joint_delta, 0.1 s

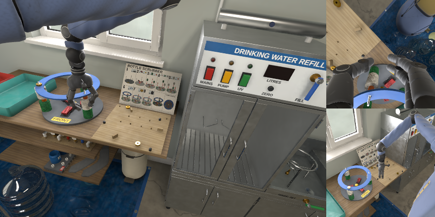R joints 101 45 -124 120 -64 -5 41, 616 -253 208, -1 0 -100, -51 86 0, 35, tips 0 -29 176, 15 28 178, -15 28 178. Torso joints 891. Base. Camera -155 -596 760, 82 -8 -57, -1 -99 11

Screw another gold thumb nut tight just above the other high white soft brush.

R478553498501500474359500i500500499m500500500 T503
